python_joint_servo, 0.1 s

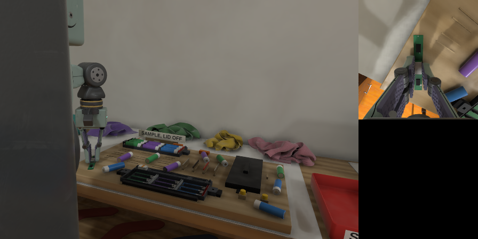R joints -76 93 84 101 86 95 127, 687 217 44, 0 0 -100, 46 -89 0, 11. Torso joints 619. Base. Camera 66 -214 316, 95 25 -20, 26 -96 5
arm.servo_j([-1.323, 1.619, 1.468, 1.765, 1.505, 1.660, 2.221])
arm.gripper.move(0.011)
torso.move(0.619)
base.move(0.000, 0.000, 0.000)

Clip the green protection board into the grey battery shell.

arm.servo_j([-1.322, 1.630, 1.456, 1.762, 1.491, 1.671, 2.222])
arm.gripper.move(0.000)
